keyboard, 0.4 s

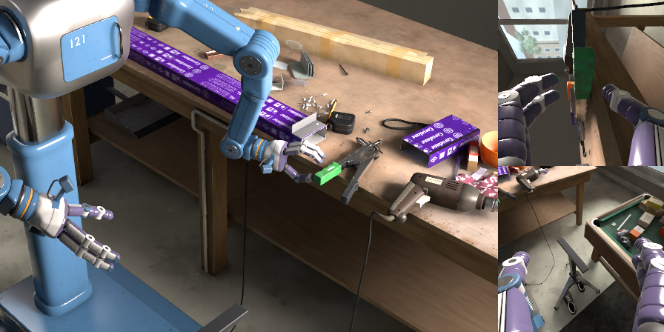R -248 981 1169, 83 55 11, 18 -8 -98, 126, tips 0 -75 146, 12 74 147, -12 74 147. L 194 1273 1810, 92 9 -37, -6 99 10, 53, tips 0 35 145, 12 -35 146, -12 -35 146. Camera 1292, 1 57 82, 100 -1 0

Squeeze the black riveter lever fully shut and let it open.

L> d23 f5 s7 k2 e2 l4 x1 thumb 0 2 0 index 0 -1 1 middle 0 -1 1
